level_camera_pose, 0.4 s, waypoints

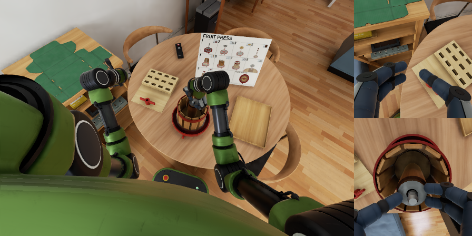R 84 658 394, -1 100 -1, 69 0 -72, 31, tips 0 -24 129, 12 24 131, -12 24 131. L -289 619 499, -27 82 50, 88 0 47, 20, tips 0 19 146, 12 -19 147, -12 -18 147. Base. Camera 1619, 0 91 43, 100 0 0
R521665349499600499569500428031t500500500i500500500m500500500 L428655375473582550588500547020t500500500i500500500m500500500 B500500500

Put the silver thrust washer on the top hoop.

R521665348499600499569500428016t500506498i500495498m500493498 L429657375472583549587500549026t500504500i500496500m500496500
